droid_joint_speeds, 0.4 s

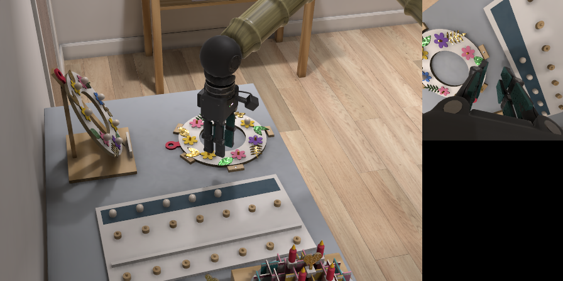R joints 127 46 51 109 110 74 -105, 707 -245 96, 0 -2 -100, 40 92 -2, 30. Torso joints 501. Camera 617 842 961, 8 -78 -62, -99 -11 1

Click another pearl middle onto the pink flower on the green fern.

[-0.11, -0.27, 0.06, 0.03, 0.00, -0.15, 0.30, 0.73, 0.000]
